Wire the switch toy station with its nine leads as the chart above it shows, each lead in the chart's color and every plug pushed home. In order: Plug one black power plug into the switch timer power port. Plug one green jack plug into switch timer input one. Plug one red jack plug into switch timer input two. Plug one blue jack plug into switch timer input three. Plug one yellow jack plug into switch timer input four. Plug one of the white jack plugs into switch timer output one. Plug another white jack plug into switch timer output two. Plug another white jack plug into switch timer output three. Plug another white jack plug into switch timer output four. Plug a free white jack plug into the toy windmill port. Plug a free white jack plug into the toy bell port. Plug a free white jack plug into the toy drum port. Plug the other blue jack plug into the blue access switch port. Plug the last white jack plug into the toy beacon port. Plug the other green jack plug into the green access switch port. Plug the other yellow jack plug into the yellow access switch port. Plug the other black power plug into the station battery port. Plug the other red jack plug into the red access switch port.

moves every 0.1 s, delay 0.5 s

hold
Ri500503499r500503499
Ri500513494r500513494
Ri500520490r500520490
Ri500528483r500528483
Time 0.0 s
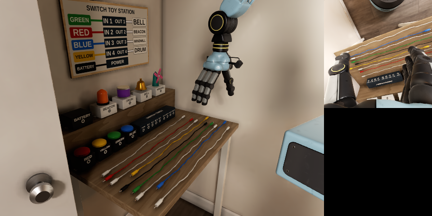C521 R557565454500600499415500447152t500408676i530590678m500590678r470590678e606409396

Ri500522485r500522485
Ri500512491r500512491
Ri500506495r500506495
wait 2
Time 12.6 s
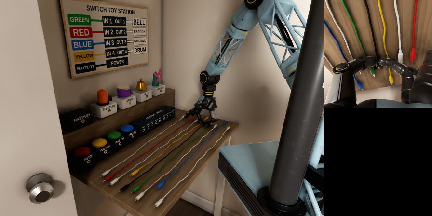C521 R563631524498600502437498578004t500484659i530624657m500512661r470624657e594471457

R500482499502494502500t500506497i500496503m500491495r500496503
R500475498503488503500i500499501m500490495r500499501
R500472497504484504500t500507496i500498501m500489494r500498501
R498475496504482505500
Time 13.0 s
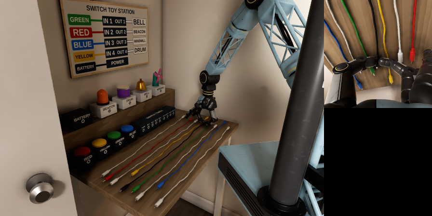C521 R563630524498600502437498577004t500484658i530619662m500511660r470619662e594471457

R497480495504481506500t500508496i500499500m500487493r500499500
R495482494504481506500t500508495i500499501m500487492r500499501
R495483492503482506500
R494484491503482506500t500509494i500498502m500485491r500498502
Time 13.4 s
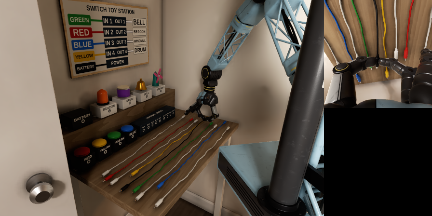C521 R563623524495600505428493569004t500484658i530617664m500511660r470617664e598467453

R492486491502482507500
R489488490502481507500t500510494i500498501m500484490r500498501
R485491488501481507500
R481494486500482507500t500511493m500482489
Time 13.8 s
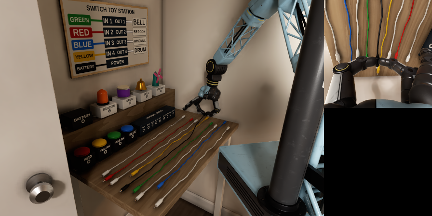C521 R561614522486599508413484547003t500484658i530614665m500511660r470614665e609462447

R478496484500482508500i500499501r500499501
R475499483500481508500t500512493i500498501m500481488r500498501e518511510
R471500481499481507500e511512512
R467503480499482507500t500513492i500498501m500480487r500498501e508515515
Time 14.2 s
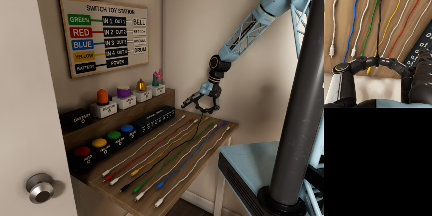C521 R556608517474596506405473519003t500484658i530611667m500511660r470611667e622461445

R465505479498482507500
R464506477498481507500t500514492i500499501m500478486r500499501
R461506477498481507500
R460506476497482507500t500514491i500498501m500477485r500498501
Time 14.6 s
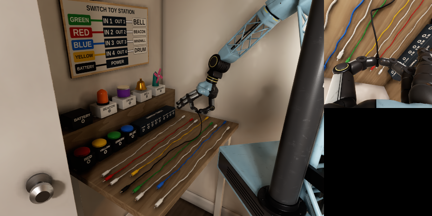C521 R545607510464593498407464494003t500484658i530609668m500511660r470609668e629465448

R461506477497482507500t500515490i500498501m500476483r500498501
R461507477496482507500
R461507477496481507500i500498501m500475482r500498501
R460507477496481506500t500516489
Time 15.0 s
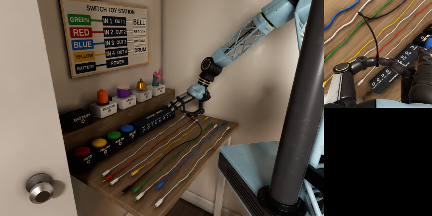C521 R532609502459590487414457473003t500484658i530609669m500511661r470609669e631471454

R460507477495482505500i500498501m500474481r500498501
R459507477495482505500
R460511481495483505500t500517488i500498501m500473480r500498501
R462516486496486504500
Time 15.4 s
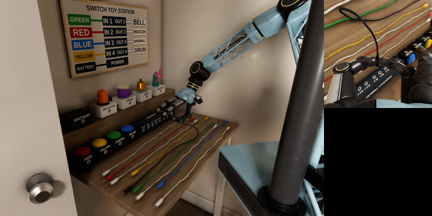C521 R516611492456585472428447455003t500484658i530607670m500511661r470607670e629482464

R469520494497491503500t500518488i500498501m500472479r500498501
R478521501498495502500t500519487i500498501m500471478r500498501
R487519506
R492514505i500498501m500470476r500498501
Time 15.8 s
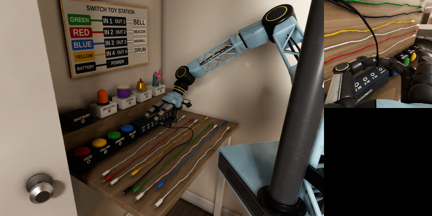C521 R498614481460579453449439440003t500484658i530605671m500511661r470605671e618500478

R496508503501501500500
Rt500520486i500498501m500469475r500498501
R500500501
Rt500521485i500498501m500468474r500498501
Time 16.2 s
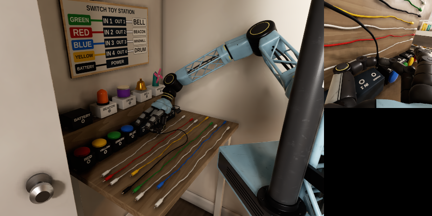C521 R488623481463576447456435438003t500485659i530603672m500511661r470603672e609512484

hold
Rt500522484i500498502m500467472r500498502
R499499501
R498499502i500498501m500466471r500498501
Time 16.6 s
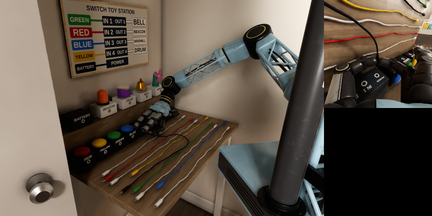C521 R487625481463576447456435438003t500485659i530601673m500511661r470601673e607514485

R496499504
R494498506t500523483i500498501m500465470r500498501
R492498508
R491498508t500524482i500498501m500464469r500498501
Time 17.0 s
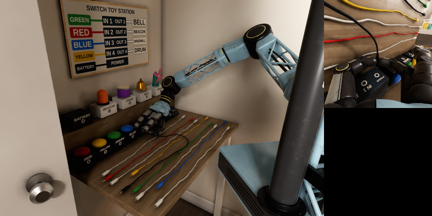C521 R487625482462576448456436438003t500485659i530600674m500511661r470600674e607514485

R492499507
R494500505
R496500503
R497500503
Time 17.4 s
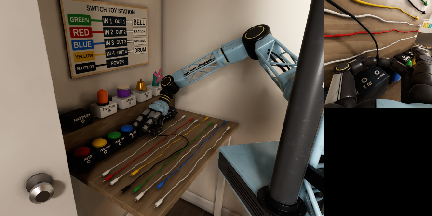C521 R484624484462576448456436438003t500485659i530597675m500511661r470597675e605515485

hold
R498500502i500499500m500463467r500499500
hold
hold
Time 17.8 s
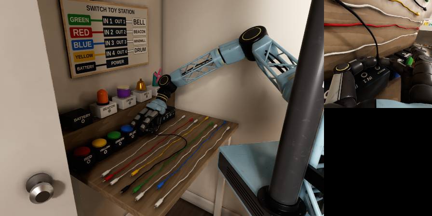C521 R482624486463576447456435438003t500485659i530595676m500512661r470595676e603516486

R496500503
R494500505
R492500506
R492500507
R494500505m500463468
hold
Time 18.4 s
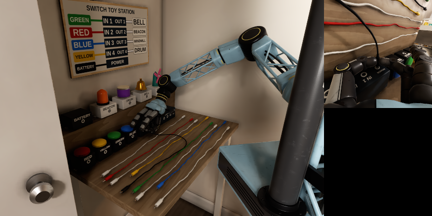C521 R482624486463576447456436438003t500485659i530594676m500512661r470594676e602516486

R496500503
R498500502
hold
hold
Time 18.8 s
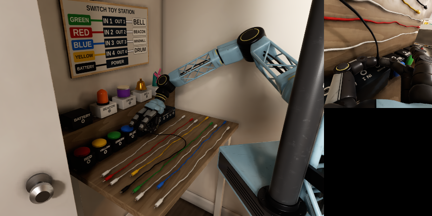C521 R480624487463576447456435438003t500485659i530594676m500512661r470594676e601517486

R499500501t500518487m500470478
R500500501t500507496m500488494
Rt500499500m500499500
Rm500501500
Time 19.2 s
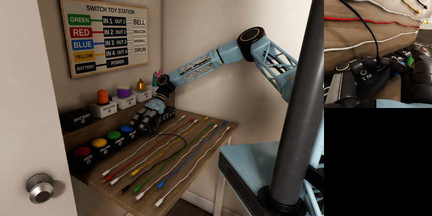C521 R480624487463576447456436438003t500485659i530594676m500512661r470594676e601517486

Rt500499500
Rt500498500m500501500
Rt500496500m500503500
Rt500494500i500510495m500508500r500510495
Rt500494500i500520489m500510499r500520489
Rt500496499i500520489m500505499r500520489
Rt500499499i500515490r500515490
Ri500512491m500499500r500512491
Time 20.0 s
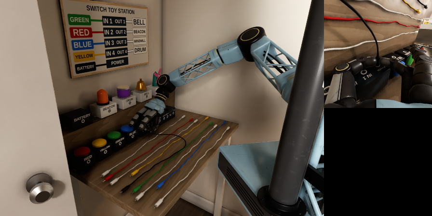C521 R480624487462576448456436438005t500484659i530594676m500513661r470594676e601516486

Ri500509493r500509493
R502497500500500499500i500506495r500506495
R505494501501500499500
R510488501502501498500i500501499r500501499
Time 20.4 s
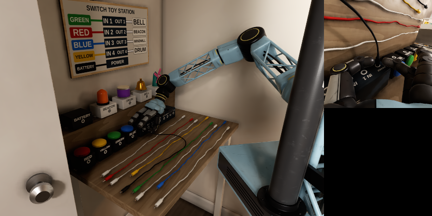C521 R480624487462576448456436438019t500478658i530611667m500521660r470611667e601517486

R516483500503504498500i500503497r500503497
R522476493504509497500i500503497r500503497
R529473487504515497500
R533476489504518496500i500503497r500503497
